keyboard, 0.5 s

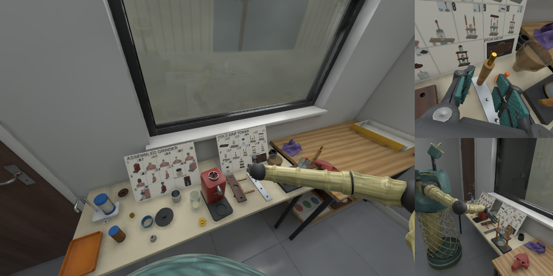R 308 719 612, 21 71 67, 95 0 -30, 48. Base. Camera 838, 0 60 80, 100 0 0

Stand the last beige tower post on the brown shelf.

> d11 f33 w34
